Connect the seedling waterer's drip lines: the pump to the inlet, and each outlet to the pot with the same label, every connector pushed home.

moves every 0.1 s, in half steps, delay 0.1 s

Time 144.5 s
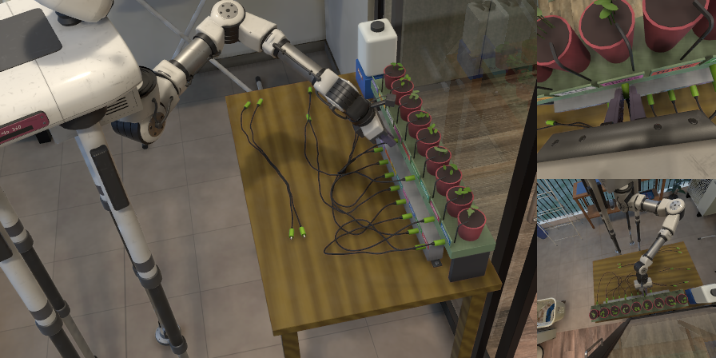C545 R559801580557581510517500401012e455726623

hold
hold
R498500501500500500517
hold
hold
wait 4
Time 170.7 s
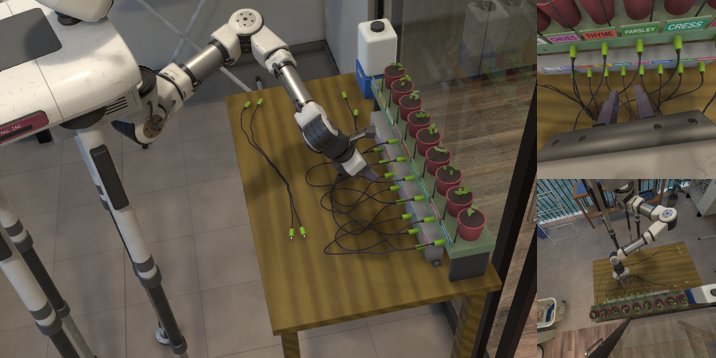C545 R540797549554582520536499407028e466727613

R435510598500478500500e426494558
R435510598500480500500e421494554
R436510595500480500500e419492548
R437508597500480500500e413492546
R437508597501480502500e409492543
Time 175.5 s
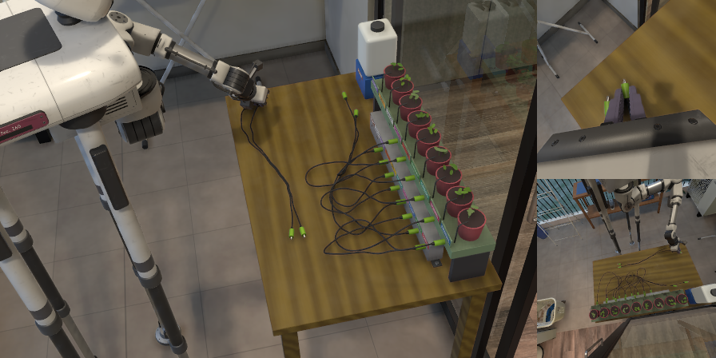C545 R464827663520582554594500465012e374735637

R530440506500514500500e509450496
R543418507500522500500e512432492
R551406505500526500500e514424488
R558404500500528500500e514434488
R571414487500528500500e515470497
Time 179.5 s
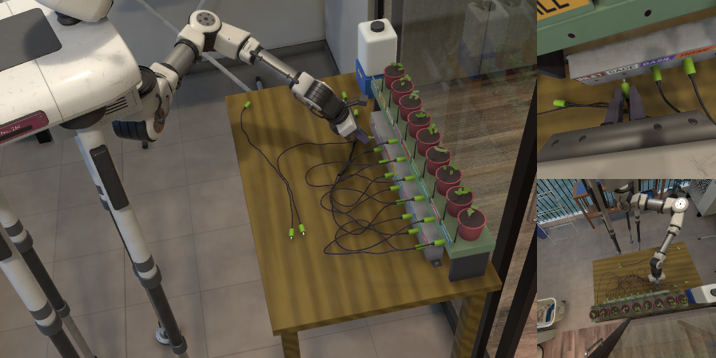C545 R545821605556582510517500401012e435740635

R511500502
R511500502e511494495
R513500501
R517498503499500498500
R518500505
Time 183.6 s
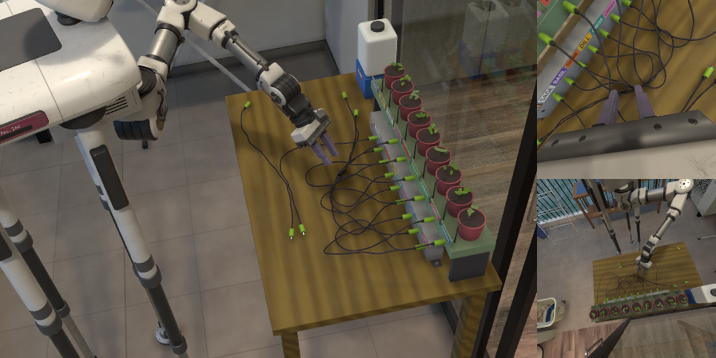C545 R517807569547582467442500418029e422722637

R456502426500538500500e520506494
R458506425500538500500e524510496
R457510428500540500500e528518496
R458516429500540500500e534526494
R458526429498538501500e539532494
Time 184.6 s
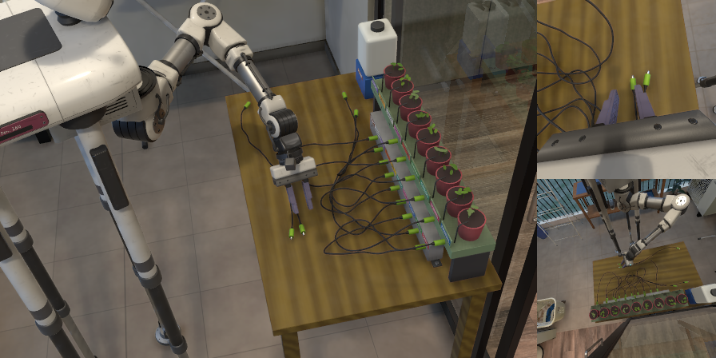C545 R496817534516582445404500472029e438734634

R496510493500506500500
R499504498
hold
hold
R501504497500500500492
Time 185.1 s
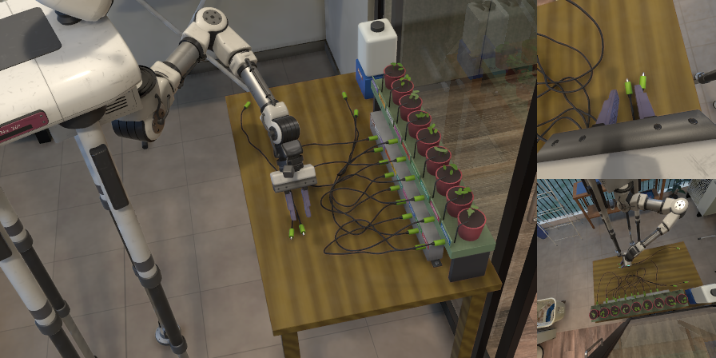C545 R495820532513582444403500478029e440737633

R499512496500502500500
R500522493500504500500
R500528493
R501526494500502500500
R501518497
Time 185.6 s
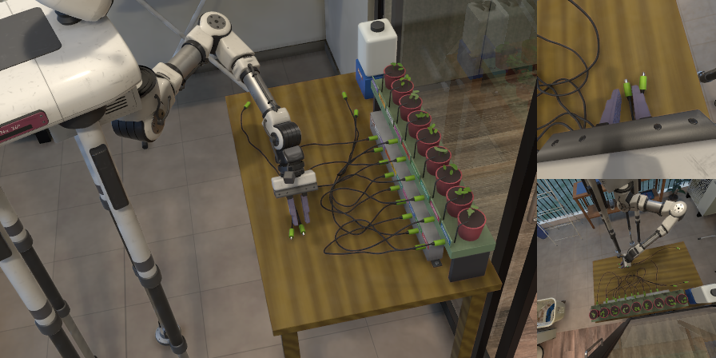C545 R495825531512582444402500480021e442740632

R502512499
R500510500
R500508500
hold
hold
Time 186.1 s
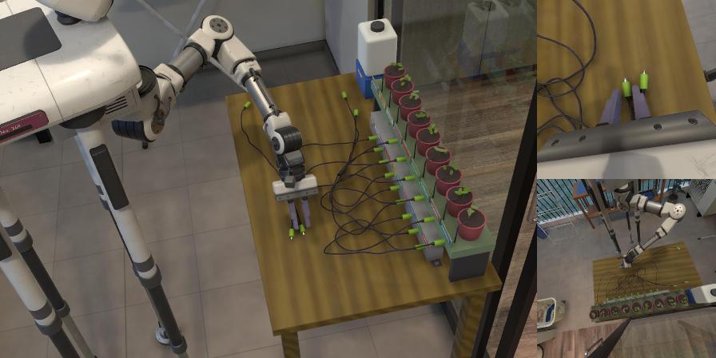C545 R495828530511582444402500480021e443743632

R500500500500500500480
hold
hold
hold
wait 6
R498484501500498500500
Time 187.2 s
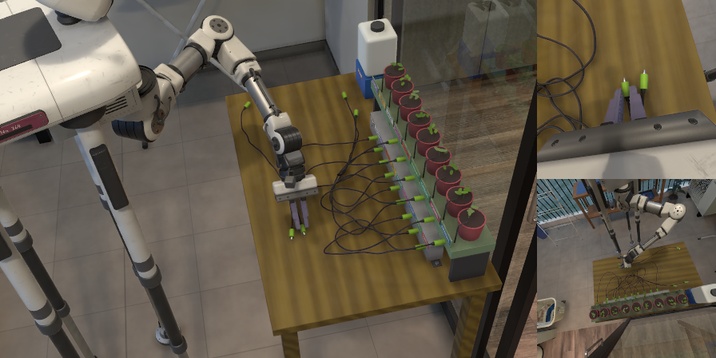C545 R495828530511582444402500480012e443743632

R499464503500492500500e492468503
R502438506500482500500e483442507
R504418509500472500500
R507404517500464500500
R512402526500462500500e452426507
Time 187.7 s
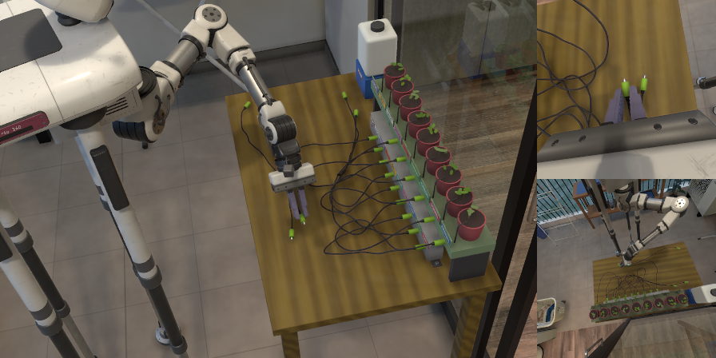C545 R495816531518582446405500468012e439732633

R520410544500462500500e442432507
R525422560500462500500e433440508
R524442580500462500500e423456510
R520462592500462500500e416490517
R514482598500462500500e414522523
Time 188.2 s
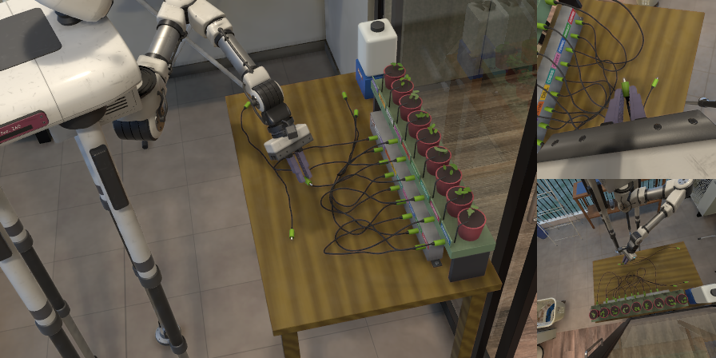C545 R500794545536582455422500437012e423716635

R510496599500462500500e423518515
R515504595500462500500e441500505
R524504592500462500500e461492499
R542502585500462500500
R557500580502462499500
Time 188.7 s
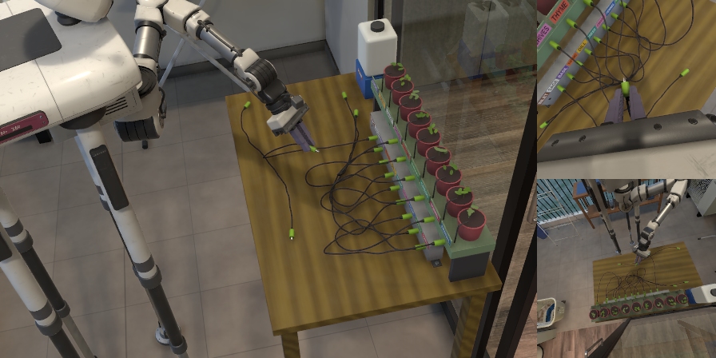C545 R504792570549582470448500414012e405718638

R571498568502462499500e538500496
R583498560500460500500e554498495
R589500552500460500500e571504492
R592506545501462502500e577510490
R593516539502462499500e582516487
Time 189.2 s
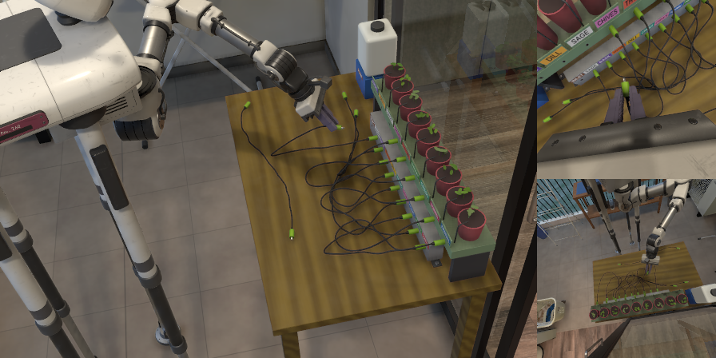C545 R523791588556582489481500402012e415718637

R592526535502462499500e586526484
R582534527502464499500e582532482
R568538520500470500500e572536482
R547536512500482500500e552532485
R529528505500492500500e528518491
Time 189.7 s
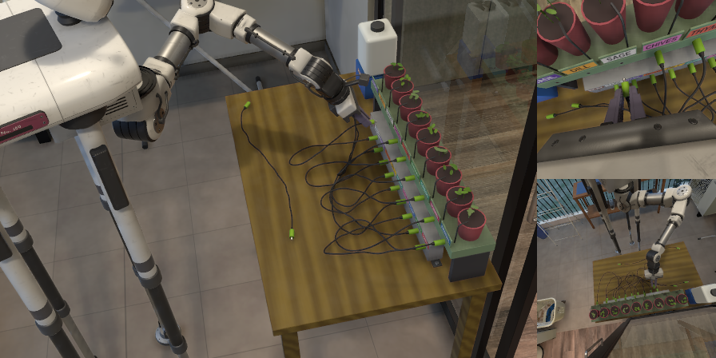C545 R546798597557582508514500401012e436725633

R513516501e514510496
hold
hold
hold
hold
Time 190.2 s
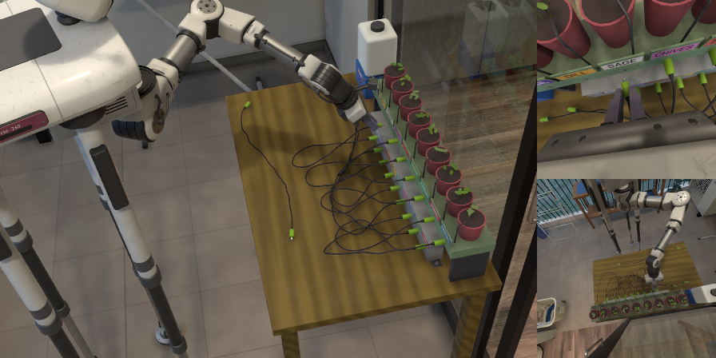C545 R549802597557582510517500401012e440728632

hold
hold
R502500499
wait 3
R505496497
R511494495
R515496497
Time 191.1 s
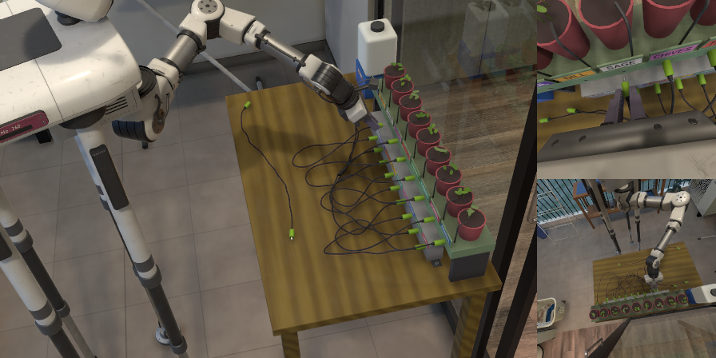C545 R550801597557582510517500401012e441728632

R513498501
R511500502
R513500501
R513500501
R514500503502500499500
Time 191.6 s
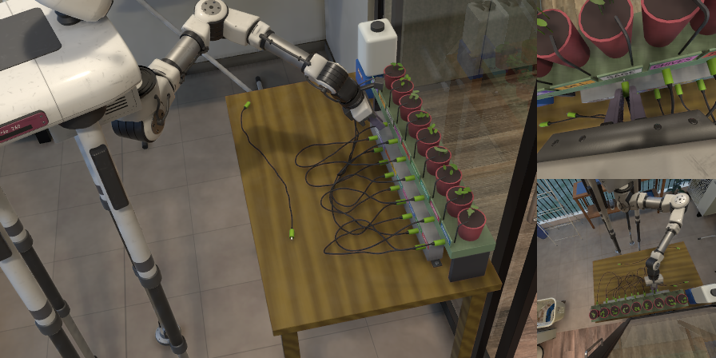C545 R554801597556582510517500401012e443728630

R517498503
R517498503501500494500
R514498503
hold
R507498503501500497500
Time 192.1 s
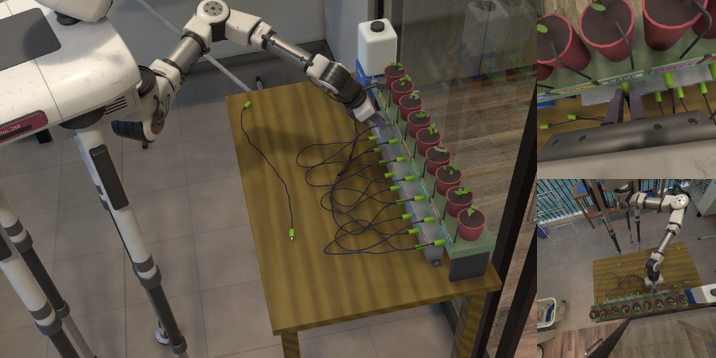C545 R555801597557582510517500402012e444729630

R501498502500502500500
R498500501
R494500499
hold
hold
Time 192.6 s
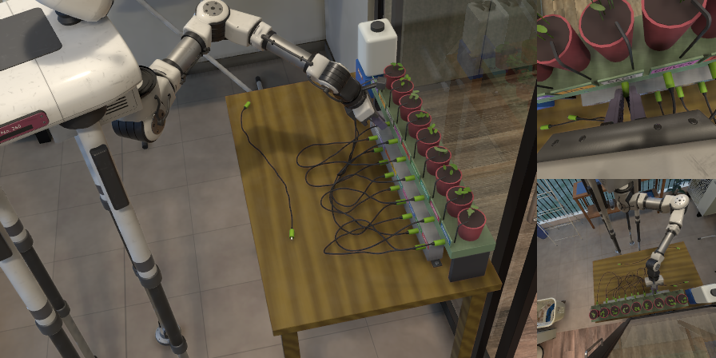C545 R555801597557582510517500401012e444729630

R500498500500500500500
hold
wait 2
R498500501500500500517
hold
hold
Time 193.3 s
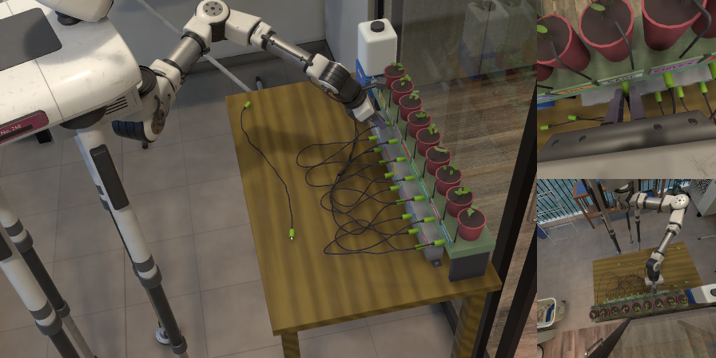C545 R555801597557582510516500401012e444729630

hold
R499498498
R492486498
R479472497
R453470505500492500500
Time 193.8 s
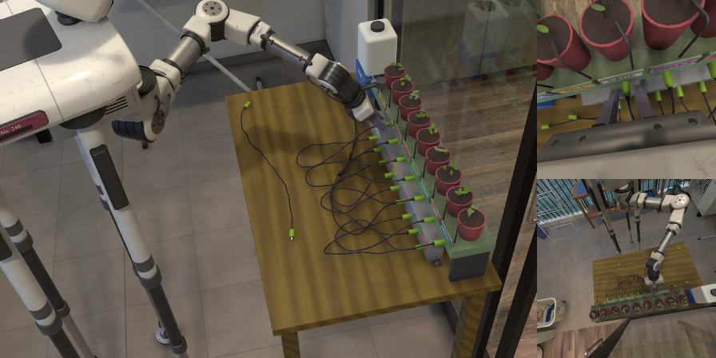C545 R554800597557582510517500401029e443729630

R424480512500484500500e447472518
R406494528500480500500e429474523
R400504542500478500500e420484524
R400512556498476501500e414492523
R404512561498474501500e412494519
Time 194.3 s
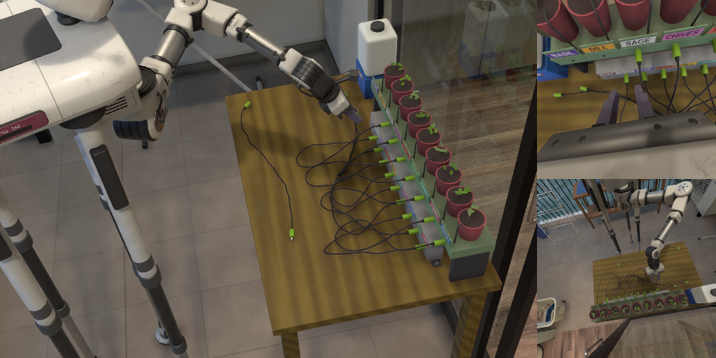C545 R534796602555582517530500405029e428723636

R406514564500474500500e412496515
R407514566500474500500e413500509
R406514569501474502500e412498505
R407514566500476500500e411500499
R407514566500476500500e406498495
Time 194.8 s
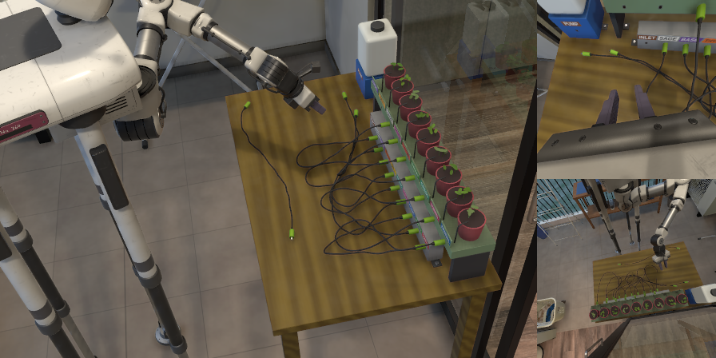C545 R509800619549582530551500414029e404722639

R407514566500474500500e410498490
R407514566500474500500e414498485
R408514568500474500500e411502482
R408518568501474502500e415502480
R407520566501476502500e423502474
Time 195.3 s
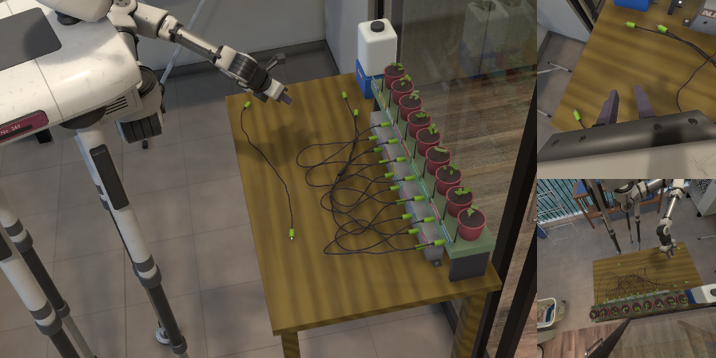C545 R484804637542582540570500428029e379722636

R410526564500476500500e425508473
R412536563500474500500e436518475
R422546556500476500500e449528481
R435552547500478500500
R454548532500484500500
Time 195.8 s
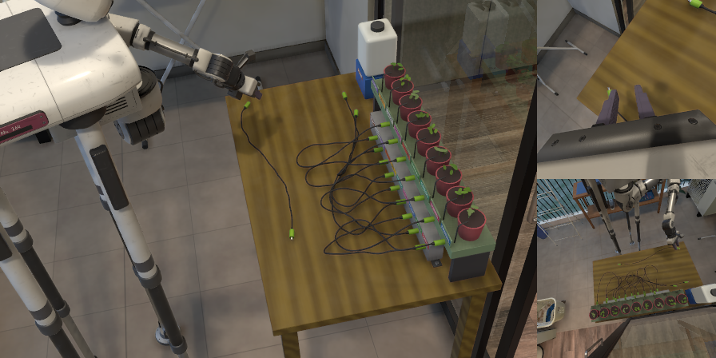C545 R460812654532582549584500446029e361726630

R470536520498488501500
R486520512
hold
hold
hold
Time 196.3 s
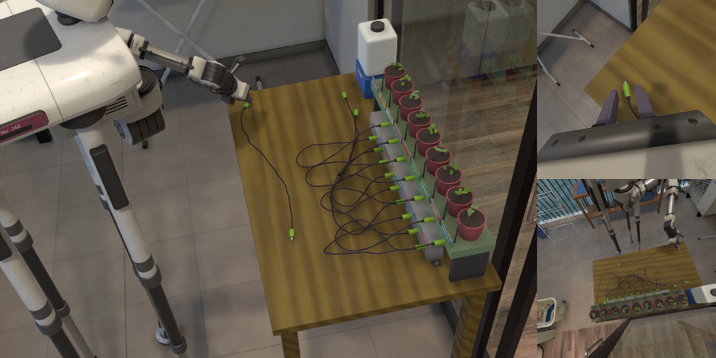C545 R453820659527582551589500454029e357732629

R500504500
R501512502502498499500
R501522504
R500528507500498500500
R501524504e511516505
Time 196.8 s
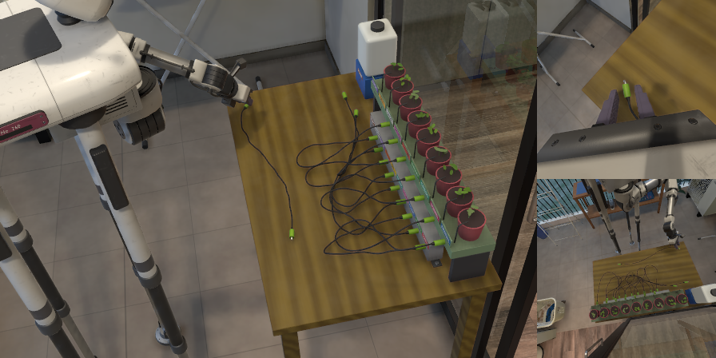C545 R453823660527582551589500454029e357735629

R500518500e508506504
R500512500e507506503
R500510500e506512501
R500510500
hold
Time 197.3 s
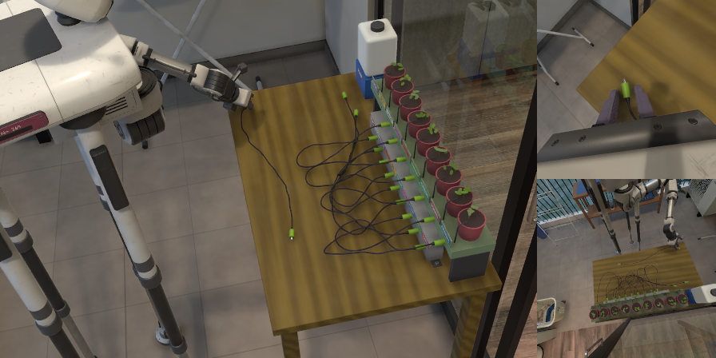C545 R453828660526582551589500455029e358738630

hold
R500500500500500500472
R500500500
hold
hold
hold
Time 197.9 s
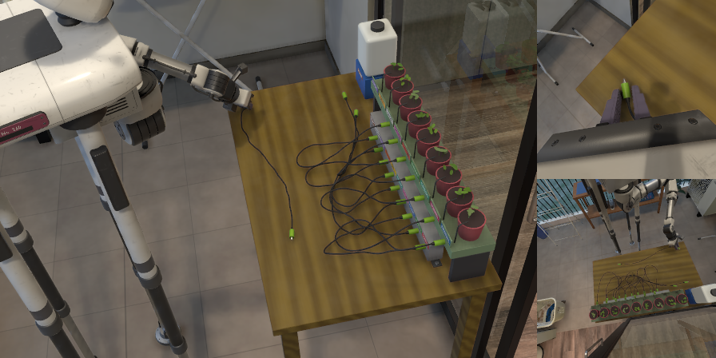C545 R453828660526582551589500455014e358738630

hold
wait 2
R508484502
R521466503500504500500
R538444506501512502500
R552428509501520502500e532432508
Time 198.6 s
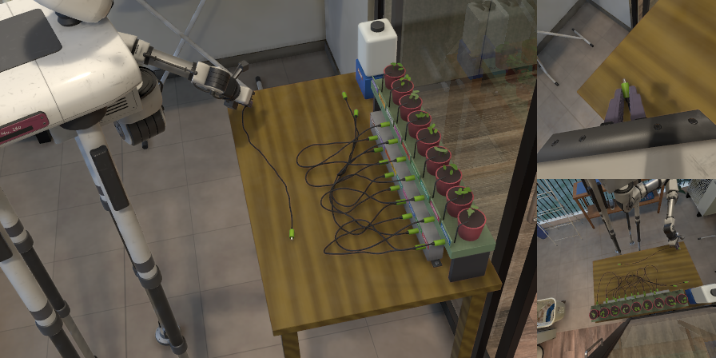C545 R455824660527582551589500454012e359736630

R564414510500524500500e535422506
R568410508500526500500e539422501
R575418498500526500500e544432502
R583426488500526500500e543466507
R592442476500526500500e544500516
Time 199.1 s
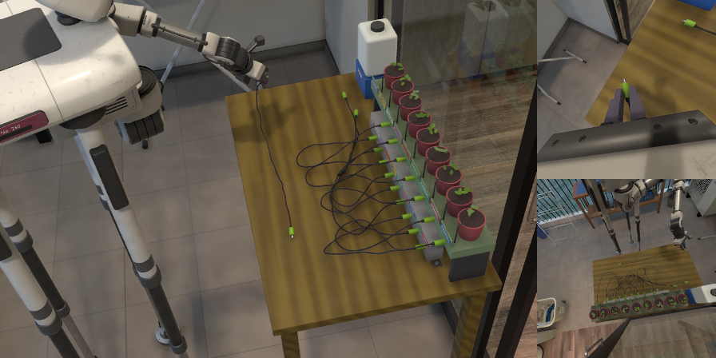C545 R472803662536582545577501436012e369717632

R596462461500526500500e555510521
R597484448500526500500e568508523
R598500438500526500500e576510522
R595510433499526498500e581516518
R592516432499526498500e584516514
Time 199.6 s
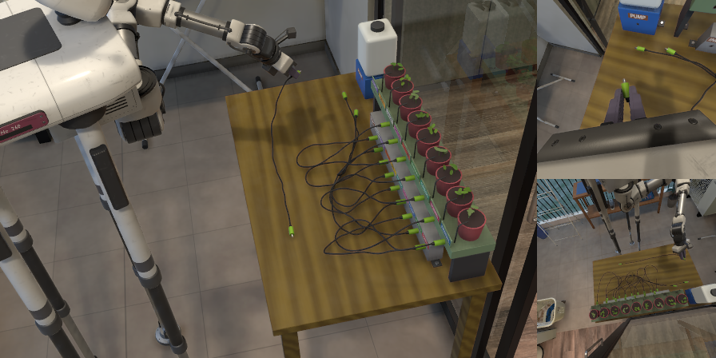C545 R497794651546582535560501420012e385718637

R592518432500524500500
R591520431500524500500
R587528433500526500500e584530504
R585540437500526500500e584532500
R582550439500528500500e582540497
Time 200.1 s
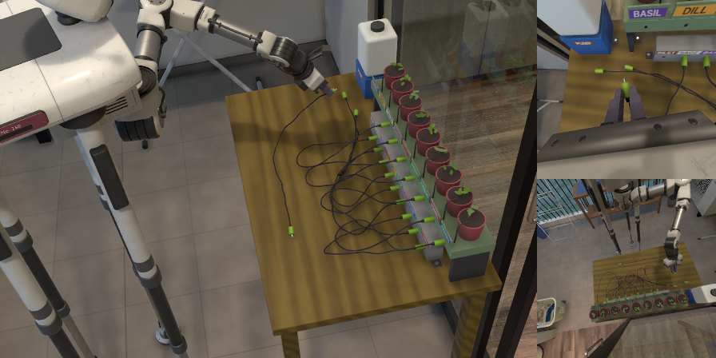C545 R522800633552582523540500408012e408724639

R574560444500528500500e573550495
R555572456499524498500e554554495
R536576471501516497500e540554495
R520564482500510500500e524540496
R511542491500504500500e517528496
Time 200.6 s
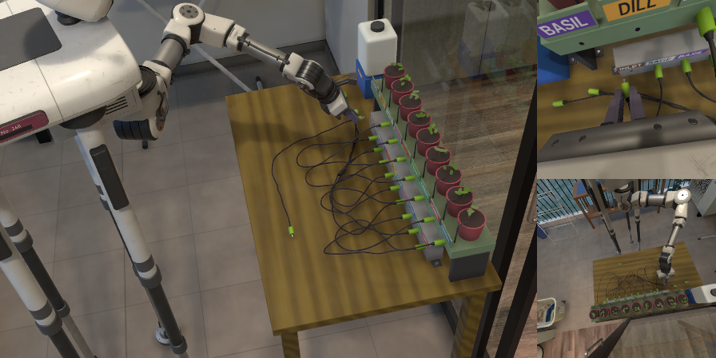C545 R539816620556582511519500402012e426737638

R505520497
hold
hold
hold
hold
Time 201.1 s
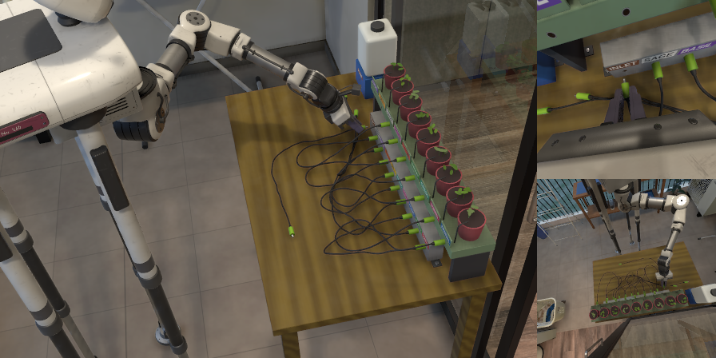C545 R541822619557582510517500401012e428741638

hold
R508496497
R516494492
R517494493
R514498500
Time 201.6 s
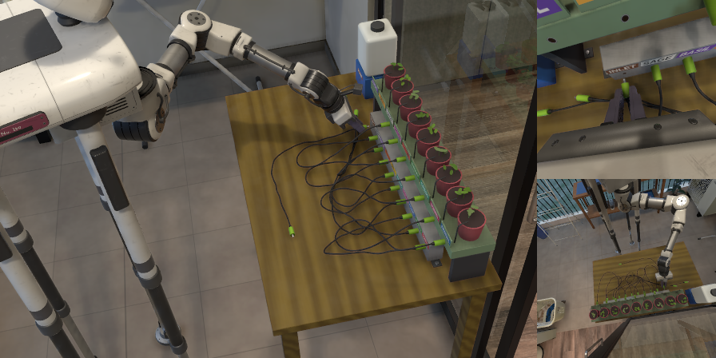C545 R542822618557582510517500401012e429741637

R512500504
R513500501
R514500503
R518500502
R517500503501500497500
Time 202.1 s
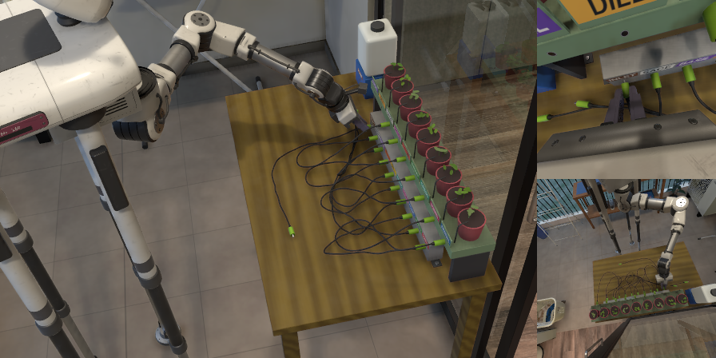C545 R545821618556582510517500401012e432741636

R518498502499500496500
hold
hold
R511500502
R506500501501500497500
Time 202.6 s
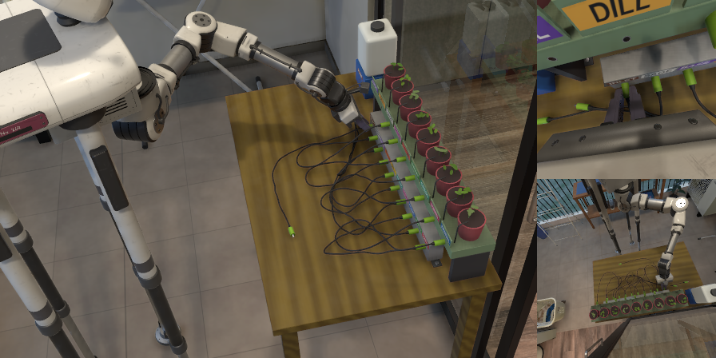C545 R546821618556582510517500401012e433741636

R501500502e500494500
R498500501
hold
hold
R499500498501500502500
hold
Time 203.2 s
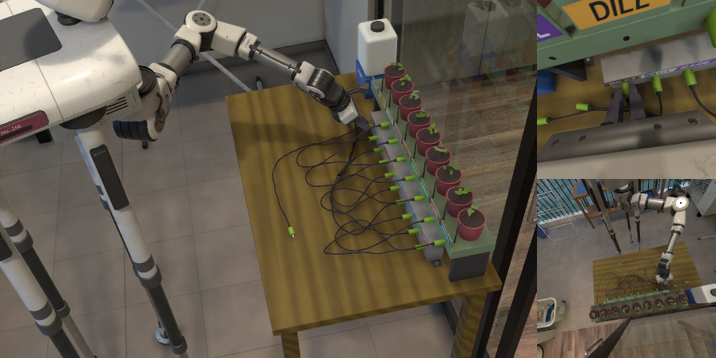C545 R546821618557582510517500401012e432741636

R497500499500500500517
hold
hold
hold
R500500500
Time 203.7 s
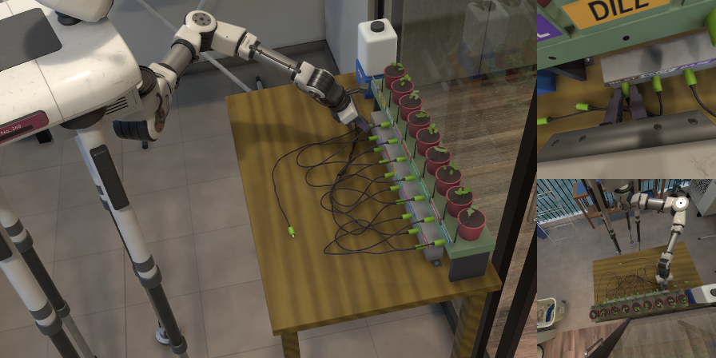C545 R546821618557582510517500401021e432741636

hold
R497494499
R490478499
R481464500500492500500
R478456503500480500500
